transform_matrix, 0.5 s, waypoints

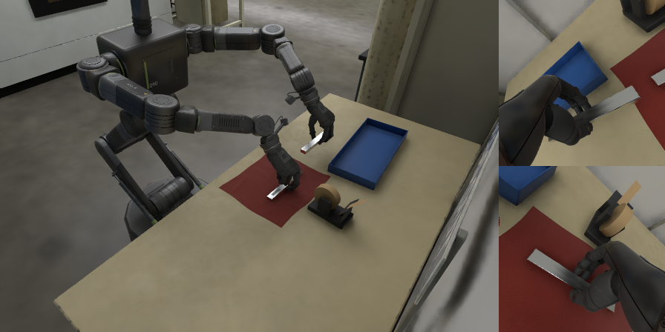R 683 7 816, 0 0 -100, 100 -2 0, 22, tips 15 26 125, 24 63 126, 7 63 125, -10 43 56, -22 42 51. L 668 229 873, -1 0 -100, -100 -2 1, 16, tips 14 -28 124, 25 -59 126, 7 -60 125, -10 -43 56, -22 -42 51. Base. Camera 1106 -717 1592, -48 60 -64, 78 63 0
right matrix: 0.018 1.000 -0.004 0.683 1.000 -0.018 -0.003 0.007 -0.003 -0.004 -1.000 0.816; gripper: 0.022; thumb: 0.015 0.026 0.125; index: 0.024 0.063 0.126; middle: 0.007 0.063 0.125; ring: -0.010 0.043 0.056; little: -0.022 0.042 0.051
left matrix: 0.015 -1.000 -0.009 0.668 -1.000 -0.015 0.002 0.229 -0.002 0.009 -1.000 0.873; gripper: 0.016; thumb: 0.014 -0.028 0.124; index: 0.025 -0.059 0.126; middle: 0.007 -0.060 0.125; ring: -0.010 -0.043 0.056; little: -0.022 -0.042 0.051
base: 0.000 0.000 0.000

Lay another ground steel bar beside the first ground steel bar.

right matrix: 0.019 1.000 0.012 0.681 1.000 -0.019 0.004 -0.007 0.004 0.012 -1.000 0.852; gripper: 0.032; thumb: 0.015 0.023 0.125; index: 0.024 0.070 0.125; middle: 0.007 0.070 0.125; ring: -0.010 0.041 0.061; little: -0.021 0.039 0.058
left matrix: 0.015 -1.000 -0.009 0.669 -1.000 -0.015 0.001 0.227 -0.001 0.009 -1.000 0.875; gripper: 0.001; thumb: 0.019 -0.058 0.112; index: 0.021 -0.043 0.120; middle: 0.006 -0.047 0.119; ring: -0.010 -0.043 0.055; little: -0.021 -0.041 0.051
